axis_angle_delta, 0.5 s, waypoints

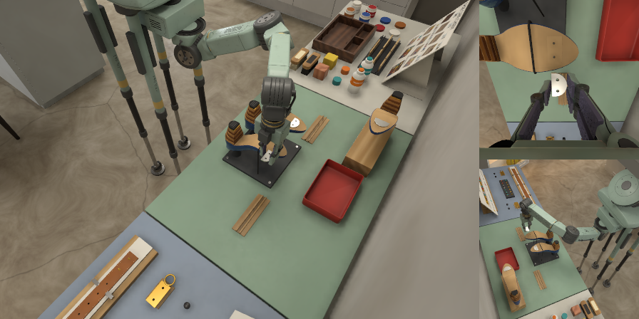R 740 -245 1003, 1 -1 -100, 100 -1 1, 27. Base. Camera 979 -734 1732, -33 47 -82, 82 58 0

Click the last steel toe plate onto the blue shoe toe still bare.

position: -0.5 2.3 0.1; rotation: 0.34 0.92 0.21 0.7; gripper: 1.7
base: 0.0 0.0 0.0
